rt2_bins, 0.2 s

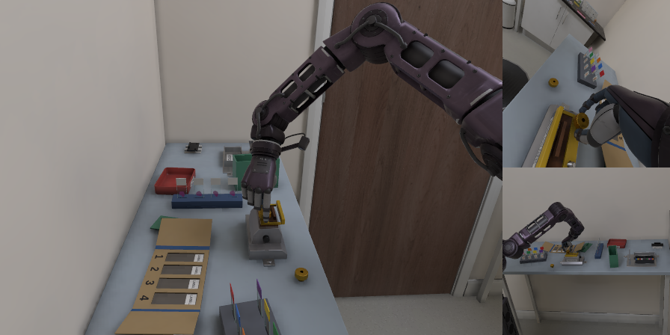R 429 -349 89, 0 0 -100, 29 96 0, 14, tips 11 20 104, 20 57 106, 6 36 55, -8 34 50, -18 33 45. Base. Camera 509 280 476, -7 -91 -41, -100 7 3

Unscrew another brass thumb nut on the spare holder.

0 127 128 128 128 128 37 193 128 126 128 127 129 128 128 128 130 128 128 129 128 128 128 128 128 128
